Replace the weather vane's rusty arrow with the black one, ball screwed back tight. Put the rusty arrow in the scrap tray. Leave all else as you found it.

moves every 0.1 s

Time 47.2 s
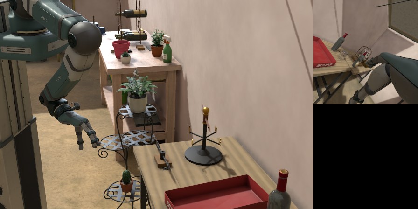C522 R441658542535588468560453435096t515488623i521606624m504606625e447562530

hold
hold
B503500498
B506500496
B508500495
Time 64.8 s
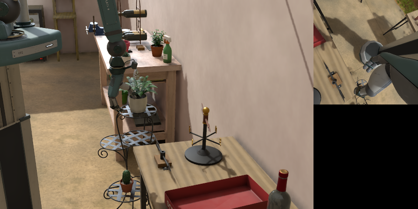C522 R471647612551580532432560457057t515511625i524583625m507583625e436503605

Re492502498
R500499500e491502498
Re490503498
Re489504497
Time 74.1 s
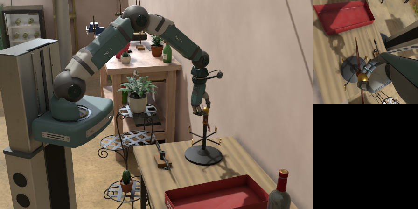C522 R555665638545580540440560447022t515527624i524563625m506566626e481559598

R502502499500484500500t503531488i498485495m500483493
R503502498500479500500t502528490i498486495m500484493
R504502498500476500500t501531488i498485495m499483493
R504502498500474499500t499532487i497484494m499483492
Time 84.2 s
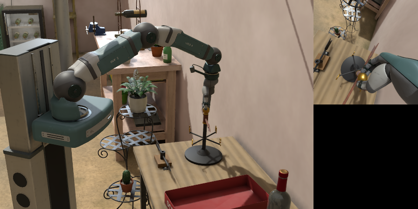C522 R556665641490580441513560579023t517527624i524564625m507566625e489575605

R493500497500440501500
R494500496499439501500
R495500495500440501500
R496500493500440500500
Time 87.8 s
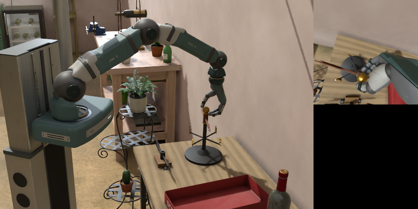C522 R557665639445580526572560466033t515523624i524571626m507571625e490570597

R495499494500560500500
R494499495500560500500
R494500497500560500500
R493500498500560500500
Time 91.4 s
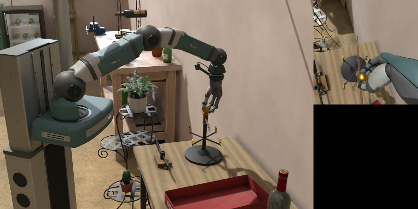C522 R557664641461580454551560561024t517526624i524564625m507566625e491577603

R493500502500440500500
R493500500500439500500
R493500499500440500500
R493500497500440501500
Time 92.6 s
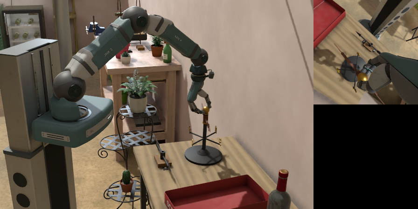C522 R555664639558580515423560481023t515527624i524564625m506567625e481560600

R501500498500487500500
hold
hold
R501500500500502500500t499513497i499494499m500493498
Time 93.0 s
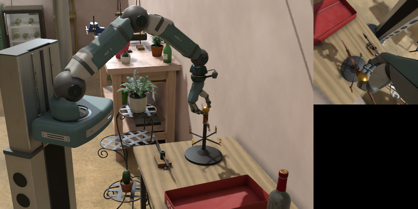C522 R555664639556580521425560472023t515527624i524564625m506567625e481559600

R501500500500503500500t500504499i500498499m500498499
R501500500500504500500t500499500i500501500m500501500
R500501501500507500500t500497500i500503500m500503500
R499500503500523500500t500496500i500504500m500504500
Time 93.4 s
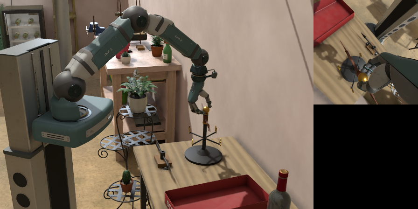C522 R555664639557580517423560476027t515525624i525566626m506568625e481560600

R499500505500541500500
R500500507500553500500i500503500m500501500
R501500507500558500500
R503500507500560500500i499501500
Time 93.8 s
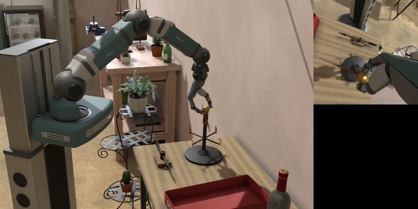C522 R555664640555580477426560530033t515522624i525570626m506571625e483564604

R504500506500560499500
R505500505500559499500t501500500
R506500503500560500500
R507500502500560500500
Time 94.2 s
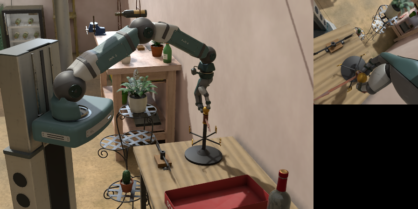C522 R556664641519580443474560575033t515522624i524570625m506571625e487572606

R508500501500560500500
R508500499500560499500
R507500497500560499500
R506500496500560500500
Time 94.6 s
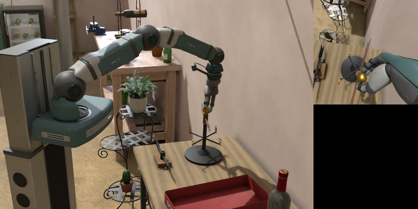C522 R557664641469580448540560569033t515522624i524570625m506571625e491578604

R506499495500559500500
R505499493500559500500
R503499493500560499500
R501500492500560499500
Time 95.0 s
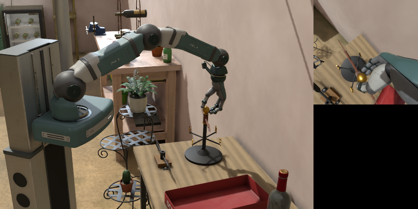C522 R558664640441580488578560515033t515522624i524570625m506571625e492575600

R499500492500560500500
R498500493500560500500
R497499493500560500500
R495499494500559500500
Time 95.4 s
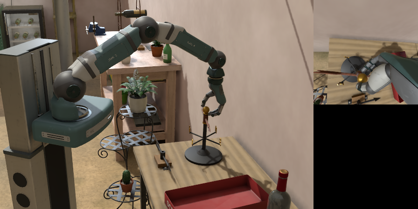C522 R557664639452580537563560451033t515522624i524570625m506571625e489567596

R494499495500560500500
R493500496500560500500
R493500497500560500500
R492500499500560500500
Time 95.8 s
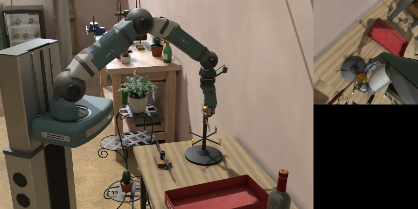C522 R557664638497580560505560420033t515522624i524570625m506571625e484560595

R492500501500559500500
R493500503500557500500
R494500503500551501500
R497500502500532501500
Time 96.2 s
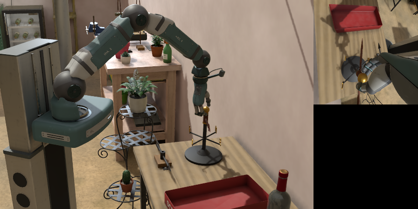C522 R555664638541580545446560441033t515522624i524570625m506571625e481558597

R499500500500513501500
hold
R500499500500500500500
Rt500505500i500495500m500495500
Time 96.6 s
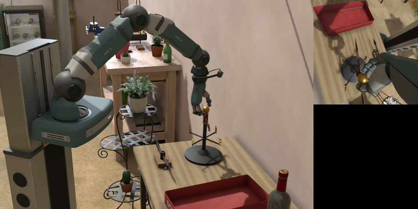C522 R555664638545580539440560448033t515522624i524570625m506570625e481558598

R500500500500498500500
R500500499500497500500t500505500i500495500m500495500
R500500499500497500500t500504500i500494500m501500500
R501500500500497500500t500499500i500494500m500501500
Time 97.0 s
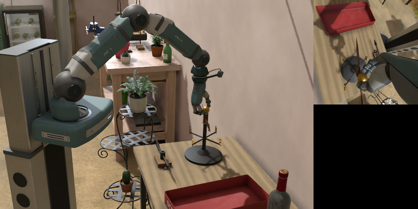C522 R555664638544580541441560446025t516526625i524565626m507567626e481558598

R501500500500496500500t500505499i500497499m500497499
R501500499500493500500t501514496i499494497m499492497
R503499498500478500500t502522493i498491496m499489496
R505498498500461500500t501517495i499492497m500493497
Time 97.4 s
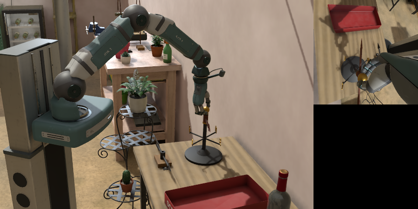C522 R556664638533580550455560434022t516528624i524564625m506566625e481558597

R507498497500449500500i499492498
R507497498500443500500t500516495m500492497
R508497500501440499500t501519494i498490497m500490496
R508497501501440499500t501521493i498488496m500489496
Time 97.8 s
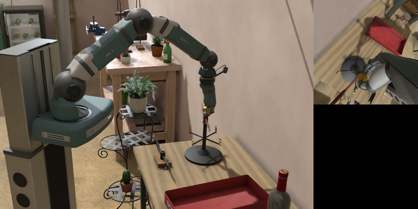C522 R557664638487580559517560422022t516529624i524564625m506566625e484561595

R507497503501440500500
R506497504500440500500
R505497505501440499500m499488495
R504497506501440499500
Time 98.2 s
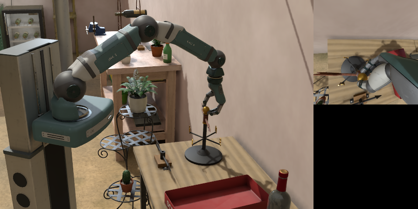C522 R557663639447580529570560461021t516529624i524564625m506566625e489567596

R503498507500440500500
R501498507500440500500
R499497507500440500500
R498497507500440500500
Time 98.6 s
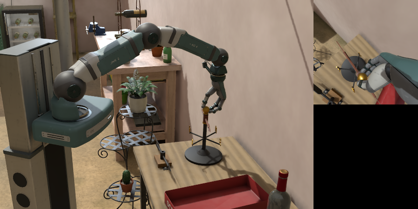C522 R557663640443580479575561527021t517529624i524564625m506566625e492575600

R496497506500440500500
R495497505500440500500
R494497504500440500500
R493497502500440500500t498521493m500489496
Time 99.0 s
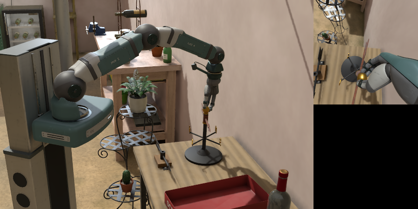C522 R556663641478580444529560574021t518529624i524564625m506565625e491577604

R492497501500440500500
R492497499500440500500
R493498497500440500500
R493497496500440500500
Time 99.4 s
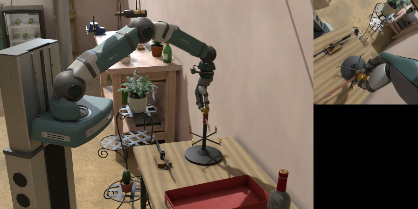C522 R555663641528580447463560571021t517530624i525565625m506566625e486571605

R494497495500440500500
R496498493500440500500
R497498492500440500500
R499498492500441500500t497519493i497487496m500488495
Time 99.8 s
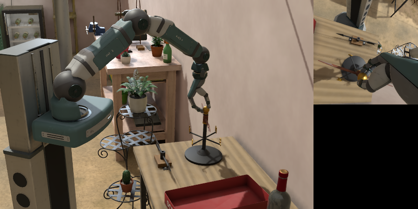C522 R555663640559580486422560518021t517530624i525565625m506567626e482563603

R500498492500443500500
R501498493500449500500
R501498496500468500500
R500498498500488500500
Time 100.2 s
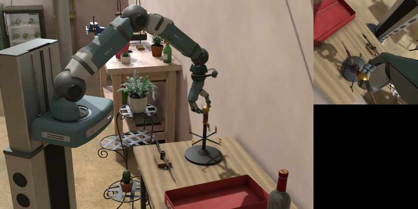C522 R555663639556580521425560472021t515530624i524565625m506567625e480559600

R500498500500498500500
hold
hold
R500500500500500500500
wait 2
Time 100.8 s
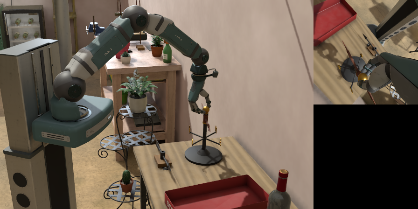C522 R555663639555580521425559471021t515530624i524565625m506567625e481559600

hold
R500500500500500500500
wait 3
Rt499518494
R500499500500502499500t499509497i499494498m500494498
R499498501501504499500t500499500i500501500m500501500
R499497501501504499500t500498500i500502500m500502500
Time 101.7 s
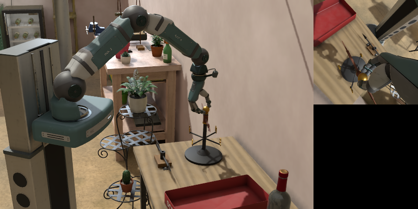C522 R555663639556580520425560473023t515529624i524566625m506568625e480559600

R499498501500507500500t500496500i500504500m500504500
R499499503500523500500t500496500
R499501505500542500500
R499501507500554500500t500498500
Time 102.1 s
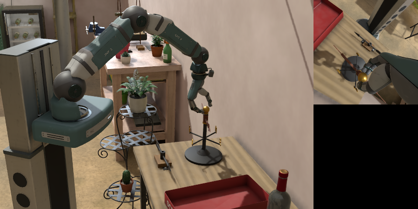C522 R555662639560580507421560491030t515525624i524570625m506572626e481560601

R500501508500558500500
R502500507500559500500m500499500
R504501506500560500500
R506501505500560500500t500499500
